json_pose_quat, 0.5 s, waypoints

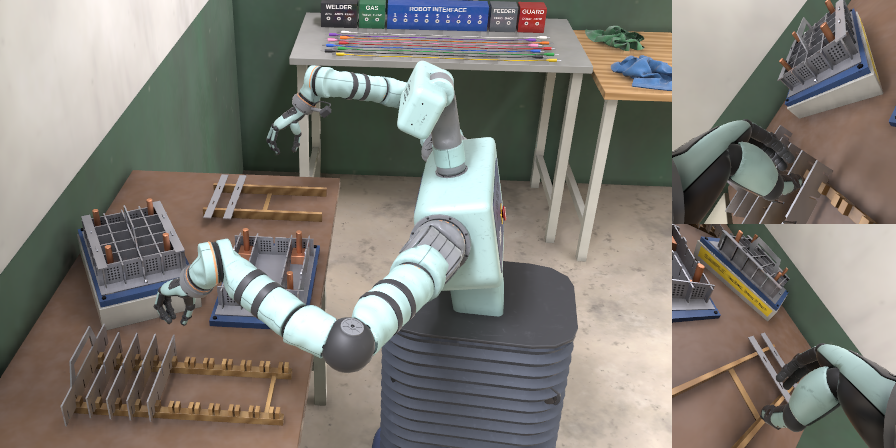R 520 -311 170, 0 0 -100, 92 40 0, 31, tips 13 17 104, 18 61 105, 3 61 105. L 563 379 129, 7 0 -100, -98 20 -7, 14, tips 12 -26 104, 18 -53 105, 4 -53 105. Base. Camera 18 1536 1105, 17 -84 -52, -98 -20 0
{"right": {"position": [0.520, -0.311, 0.170], "rotation": [0.001, -0.550, -0.835, -0.002], "gripper": 0.031, "thumb": [0.013, 0.017, 0.104], "index": [0.018, 0.061, 0.105], "middle": [0.003, 0.061, 0.105]}, "left": {"position": [0.563, 0.379, 0.129], "rotation": [0.027, -0.632, 0.774, -0.025], "gripper": 0.014, "thumb": [0.012, -0.026, 0.104], "index": [0.018, -0.053, 0.105], "middle": [0.004, -0.053, 0.105]}, "base": [0.000, 0.000, 0.000]}

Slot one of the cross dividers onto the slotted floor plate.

{"right": {"position": [0.519, -0.312, 0.170], "rotation": [0.001, -0.550, -0.835, -0.001], "middle": [0.003, 0.060, 0.104]}, "left": {"position": [0.572, 0.455, 0.120], "rotation": [0.036, -0.752, 0.658, -0.028], "thumb": [0.013, -0.027, 0.105], "middle": [0.004, -0.053, 0.106]}, "base": [0.000, -0.001, -0.001]}
